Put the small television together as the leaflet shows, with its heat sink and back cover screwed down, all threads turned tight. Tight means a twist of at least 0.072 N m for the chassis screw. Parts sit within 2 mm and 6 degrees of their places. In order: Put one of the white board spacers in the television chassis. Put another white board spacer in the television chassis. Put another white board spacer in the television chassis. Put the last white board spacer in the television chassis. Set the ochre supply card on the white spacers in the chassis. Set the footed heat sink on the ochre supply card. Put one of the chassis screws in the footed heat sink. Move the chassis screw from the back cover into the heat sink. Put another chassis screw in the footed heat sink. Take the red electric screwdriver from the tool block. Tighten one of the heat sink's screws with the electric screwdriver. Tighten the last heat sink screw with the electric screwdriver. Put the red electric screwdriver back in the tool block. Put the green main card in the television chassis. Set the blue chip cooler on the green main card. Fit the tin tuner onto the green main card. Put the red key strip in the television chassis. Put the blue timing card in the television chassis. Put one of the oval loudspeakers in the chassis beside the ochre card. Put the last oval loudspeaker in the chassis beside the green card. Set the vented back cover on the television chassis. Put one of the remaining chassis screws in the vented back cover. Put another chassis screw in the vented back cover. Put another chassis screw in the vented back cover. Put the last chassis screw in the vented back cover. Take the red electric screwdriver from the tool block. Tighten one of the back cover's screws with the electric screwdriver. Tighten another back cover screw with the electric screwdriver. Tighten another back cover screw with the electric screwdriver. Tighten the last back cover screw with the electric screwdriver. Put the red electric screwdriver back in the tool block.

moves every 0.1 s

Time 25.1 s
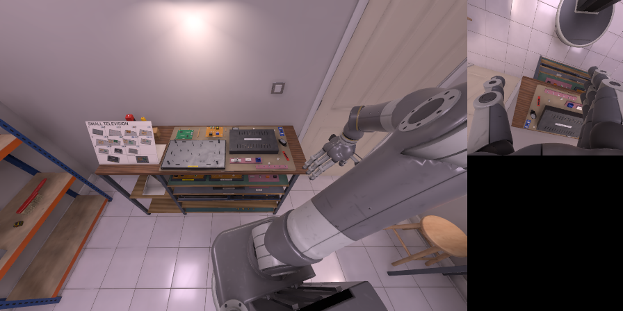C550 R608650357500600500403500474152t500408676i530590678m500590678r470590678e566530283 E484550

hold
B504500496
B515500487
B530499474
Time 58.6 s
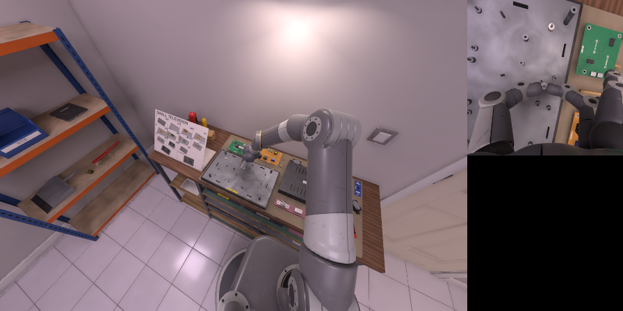C552 R514704399471593520534490594005t500483658i530614666m500512660r470614666e558567321 E528552

R497500500
R500500500500500500500
R501500500
hold
hold
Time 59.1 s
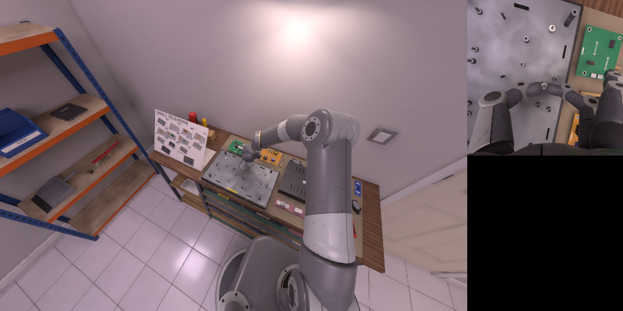C552 R514704399471593520534490594005t500483658i530614666m500512660r470614666e557567322 E528552

hold
hold
R500503499
R499505498
R499506499
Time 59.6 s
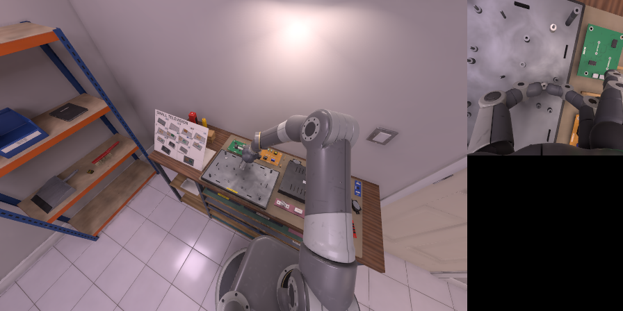C552 R513705399471593521534490594005t500483658i530614666m500512660r470614666e557567322 E528552

R500506500
R500506500
R500506500
R500507500
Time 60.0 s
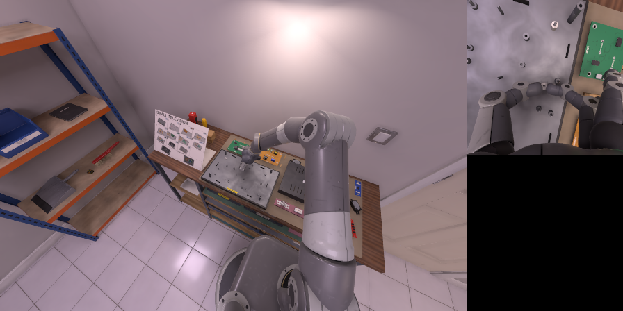C552 R513708399471593520534490594005t500483658i530614666m500512660r470614666e557569323 E528552

R501508500
R501507499
R500506499
hold
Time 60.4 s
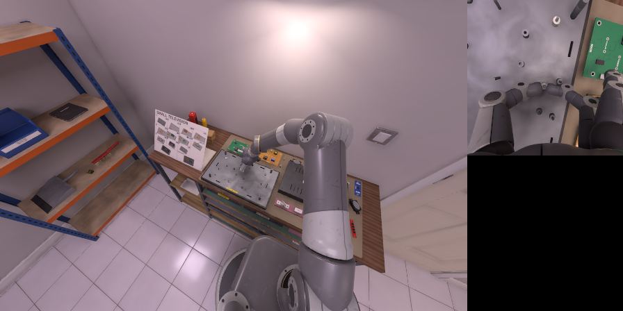C552 R513711399471593520534490594005t500483658i530614666m500512660r470614666e557571324 E528552

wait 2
Rt500501499m500499499
Rt500499500m500499500
Rt500498500m500502500
Rt500497500m500503500
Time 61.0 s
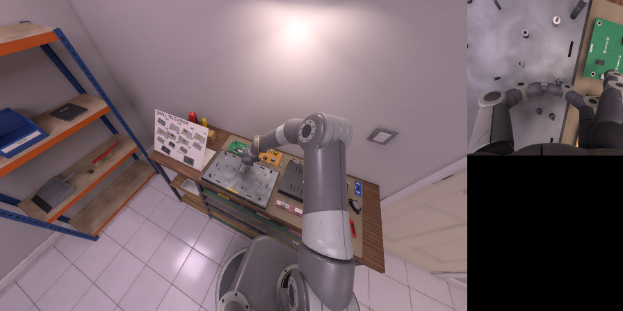C552 R513711399471593521534490594006t500483658i530614666m500512660r470614666e557572324 E528552

Rt500496500i500502499m500506500r500502499
Rt500498500i500506495r500506495
Ri500508493r500508493
Ri500505496r500505496
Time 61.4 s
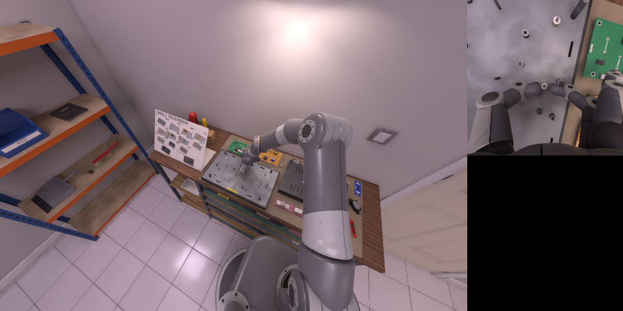C552 R513711399471593521534490594014t500480658i530616664m500517660r470616664e557572324 E528552

hold
Ri500505496r500505496
Ri500505496r500505496
Ri500504496r500504496
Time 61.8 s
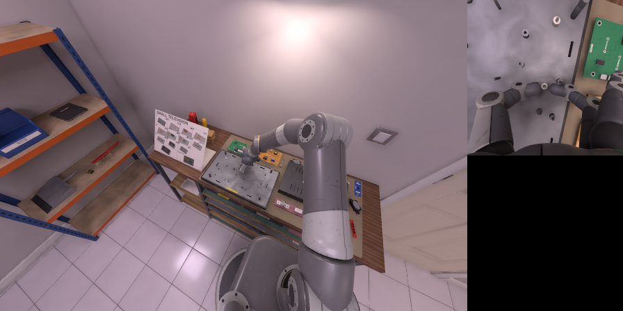C552 R513711399471593521534490594015t500480658i530621660m500518660r470622660e557572324 E528552

hold
R501493499t500499500i500504496m500502500r500504497
R503481498r500503497
R512473491500504500500i500505496r500504496
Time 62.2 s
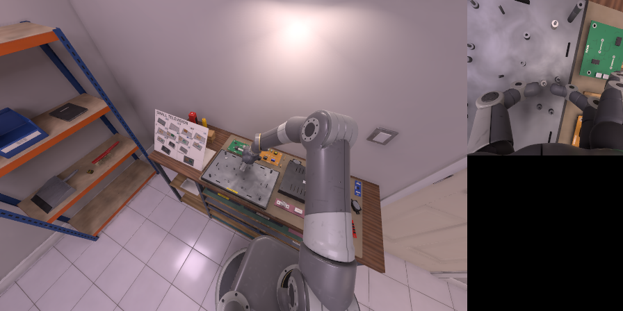C552 R514706398471593521534490593017t500479658i530621660m500519660r470623658e558569323 E528552

R526472480499509499500i500505496r500502498
R537475470499514499500
R543477466499517499500i500501499
R546481463498520498500
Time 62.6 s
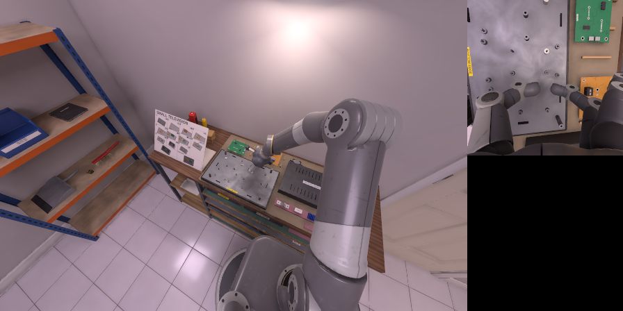C552 R531695385478594526555490583017t500479658i530624658m500520661r470625656e561553311 E528552

R548486462498522498500
R549491462498523498500
R550495461498524498500
R550497461497525498500
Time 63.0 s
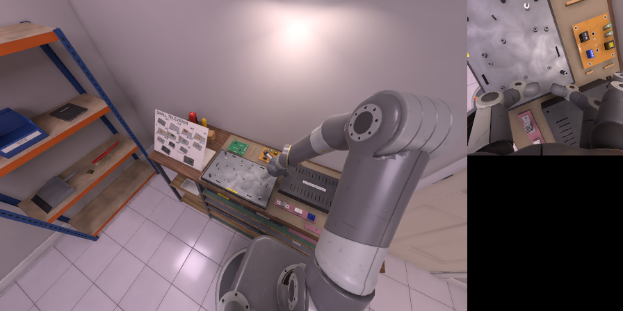C552 R553691367490595530581490558018t500479658i530623658m500520661r470625656e562541297 E528552

R549499461497526499500
R549500462497527499500
R550501462497527498500
R550501462497527498500i500502498
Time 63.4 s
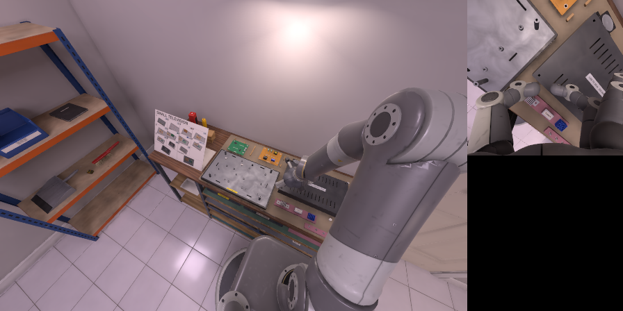C552 R575691350504596528597490521018t500479658i530623658m500520661r470625656e562536290 E528552

R550501462497527499500
R550503462497526500500
R550507462497526500500
R549512463497525499500
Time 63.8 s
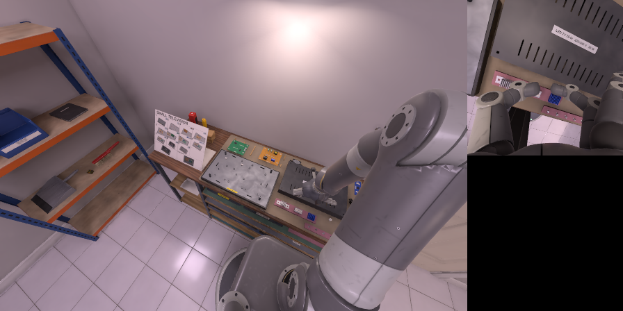C552 R597693333513597520598491481018t500479658i530623659m500520661r470625656e565535286 E528552

R548517464497523499500
R546521466497521500500
R543524468497519500500
R537524472498516500500
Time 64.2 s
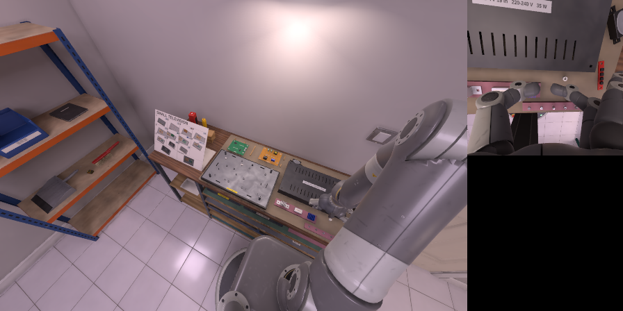C552 R617703317517598512587490452018t500479658i530623659m500520661r470625656e577540289 E528552

R530522478499513500500
R523519482499509500500
R518516486499507500500
R512511491
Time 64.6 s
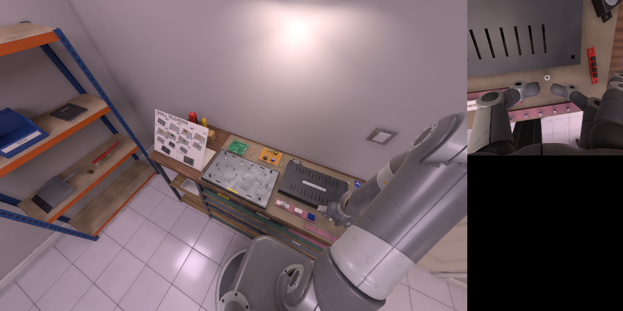C552 R626711310518598508580490441018t500479658i530623659m500520661r470625656e590547290 E528552

R505504496500502499500
hold
hold
hold
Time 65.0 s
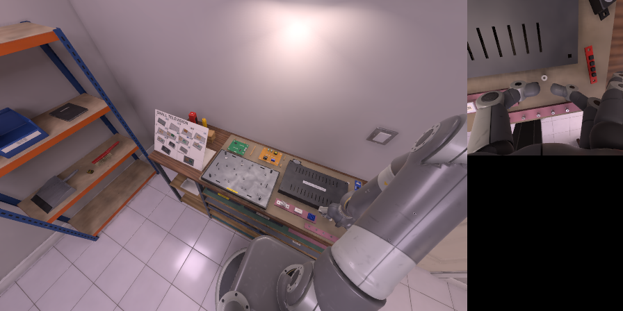C552 R627711309519598508579490440018t500479658i530623659m500520661r470625656e592548290 E528552

hold
hold
R500500500
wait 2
R503504502
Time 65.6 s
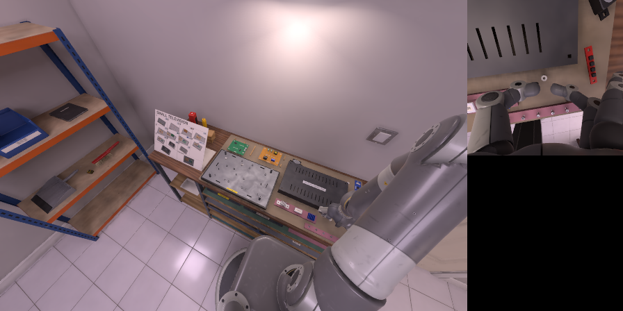C552 R627711309519598508579490440018t500479658i530623659m500520661r470625656e592548290 E528552

R505508504
R504511504
R503510503
R502508502
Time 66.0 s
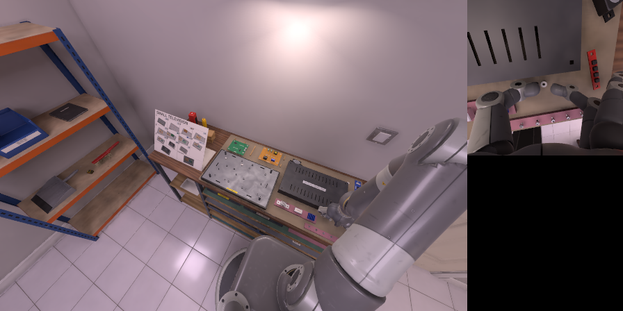C552 R629715311519598508579490440018t500479658i530623659m500520661r470625656e595552292 E528552

R500506500
R500504500
hold
hold
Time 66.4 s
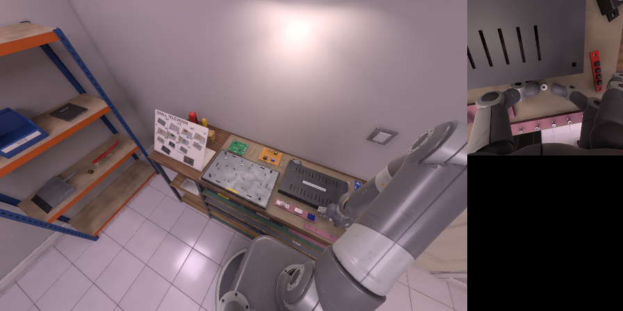C552 R629717311519598508579490440018t500479658i530623659m500520661r470625656e596553292 E528552

hold
Rt500505500i500502498m500494500
hold
hold
Rt500504500m500494500
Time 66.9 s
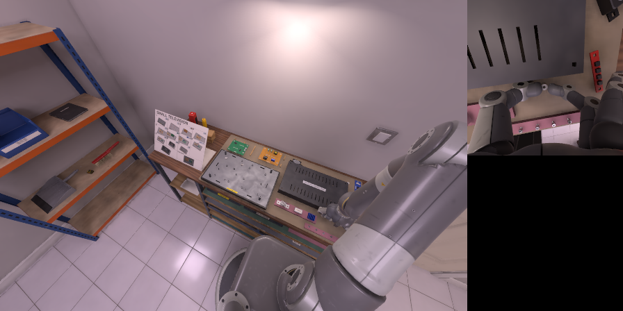C552 R629717311519598508579490440008t500483658i530622659m500514661r470625656e596553292 E528552

Rt500503500m500494500
Rt500503500
Rt500500499m500498499
Rt500501498i500500499m500497497r500495504
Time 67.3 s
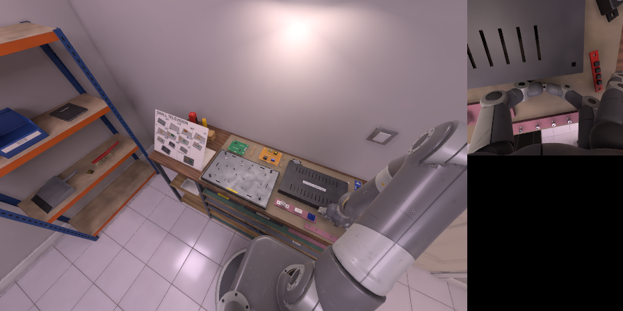C552 R629717311519598508579490440004t500484659i530622659m500512661r470625657e596553292 E528552

Ri500498502r500493506
Rt500503499i500497503m500496498r500493506
Rt500503499i500498501r500493505
Ri500499501r500492506
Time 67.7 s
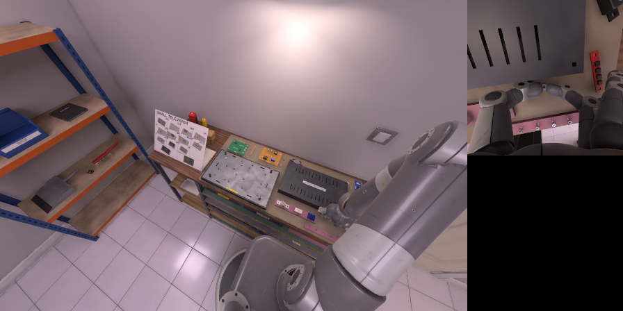C552 R629717311519598508579490440005t500484658i530618663m500512661r470618663e596553292 E528552

Ri500498501
R498496500i500496503r500496503
R496489502i500498501
R488483506500499500500
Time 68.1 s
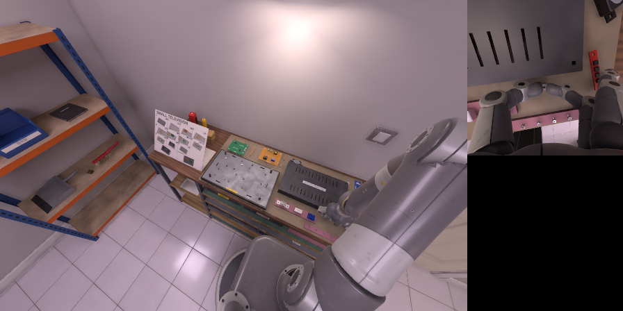C552 R628714312519598508580490440004t500484658i530611668m500512661r470611667e594552292 E528552

R477480512
R468479516500498500500
R462479519
R459479521500498500500e448485508
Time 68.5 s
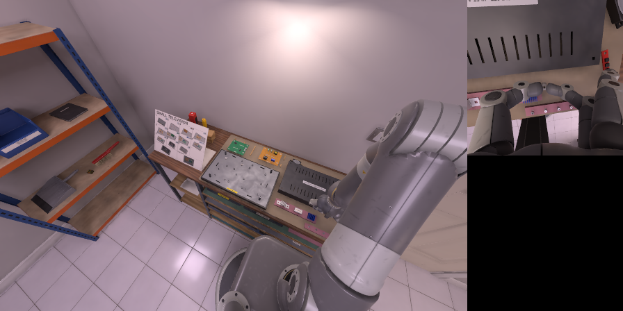C552 R613704319519598509581490442004t500484658i530611668m500512661r470611667e577544295 E528552

R456482522500497500500e450488505
R455485522499497500500e452491502
R452487524499497500500e454494501
R449490526500497500500e456496500
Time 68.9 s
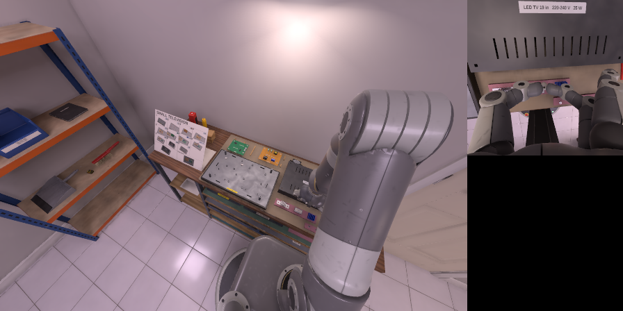C552 R593698330518598509584489446004t500484658i530611668m500512661r470611667e555539296 E528552

R446494527500497501500e458499501
R446497528500497501500e458503502
R445498528500497500500e458505502
R444499528500496500500e459507502
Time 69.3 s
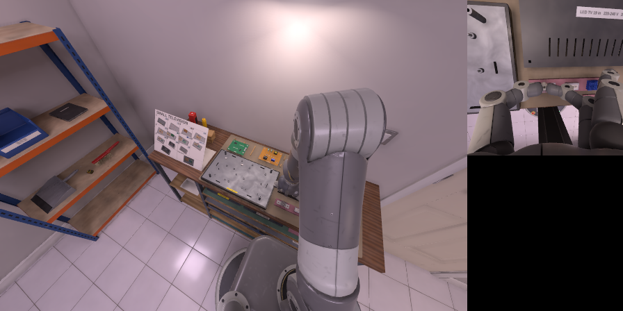C552 R568696342518598510586490450004t500484658i530611668m500512661r470611667e536540296 E528552

R443500529500496500500e460508501
R443500529500496500500e462510500
R443500529500495501500e465511499
R443500528500495501500e467512499
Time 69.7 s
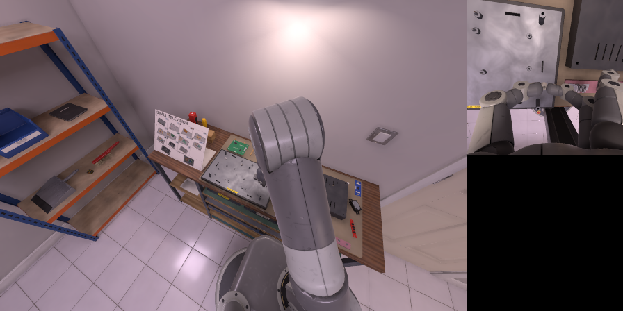C552 R543696355517598511589490456004t500484658i530611668m500512661r470611667e518544297 E528552

R443500528501496500500e469514500
R444500529501496500500e471515500
R443502529500496501500e473518502
R444503528500497501500e474520504
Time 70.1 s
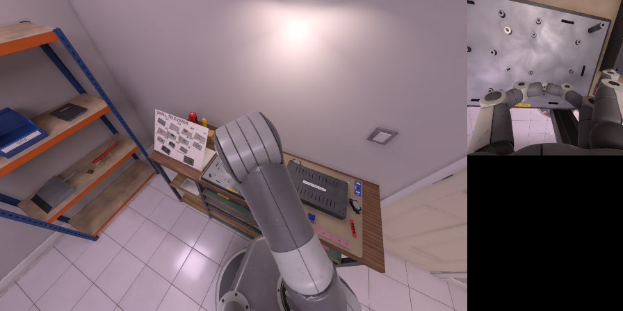C552 R518697368516598512592489461004t500484658i530611668m500512661r470611667e505552297 E528552

R444504528501497500500e475522505
R444506529501496500500e476525507
R446508527500496501500e478527508
R450509525500497501500e481528508
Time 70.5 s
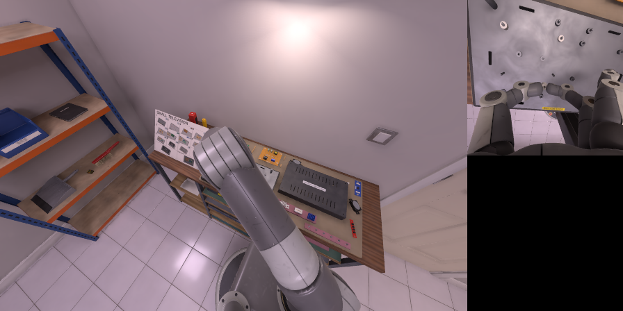C552 R493700381516598512593489466004t500484658i530611668m500512661r470611667e493563300 E528552

R457509521501498501500
R463508518501498501500
R471506515
R478505512
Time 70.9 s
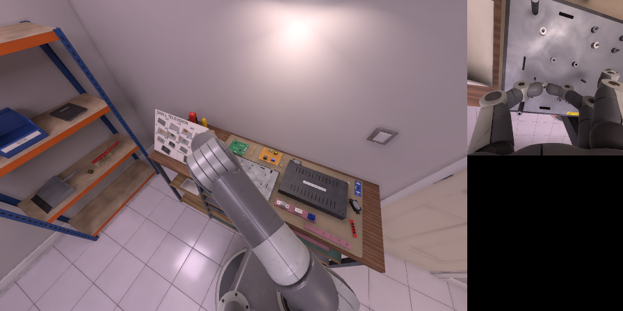C552 R478703388516598513594489468004t500484658i530611668m500512661r470611667e487574303 E528552

R486503508501499501500
R494501503
hold
hold
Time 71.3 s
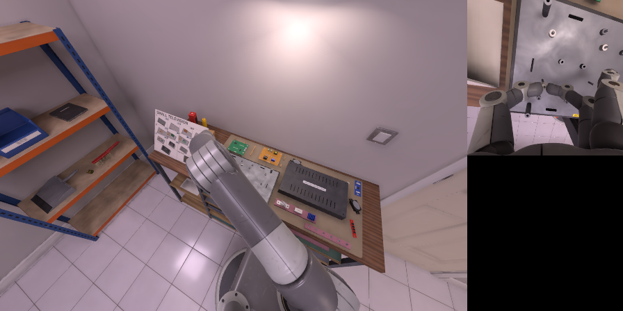C552 R475704390515598514594490468004t500484658i530611668m500512661r470611667e486577304 E528552

hold
hold
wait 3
R500503501
R500506502
